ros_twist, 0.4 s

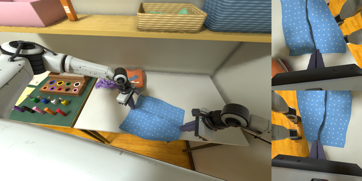R 349 -204 827, 5 24 -97, 98 -19 0, 2. L 409 104 827, -4 -21 -98, -98 19 0, 2. Base. Head 14 52. Camera 143 18 1361, 60 15 -79, 24 -97 0

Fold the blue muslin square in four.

right_twist: {linear: {x: 0.034, y: 0.004, z: 0.116}, angular: {x: 0.01, y: -0.05, z: 0.12}}
right_gripper: {position: 0.001}
left_twist: {linear: {x: 0.005, y: 0.012, z: 0.117}, angular: {x: -0.04, y: -0.03, z: 0.10}}
left_gripper: {position: 0.000}
cmd_vel: {linear: {x: 0.000, y: 0.000}, angular: {z: 0.000}}
head: {pan: 0.00, tilt: 0.00}
